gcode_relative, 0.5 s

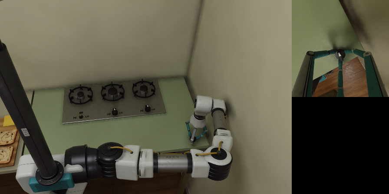R 305 -658 13, 0 0 -100, -88 -47 0, 30, tips 0 -22 199, 18 10 199, -18 11 199. Base. Camera -444 -243 1227, 66 -12 -74, -15 -99 3

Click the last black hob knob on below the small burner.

G91 G1 X9.8 Y25.8 Z26.2 A0.5 B-0.2 C0.5 S14.1
M100 (thumb) 0.0 0.7 -0.9
M100 (index) -0.6 0.1 -0.3
M100 (middle) 1.5 -0.4 -1.0
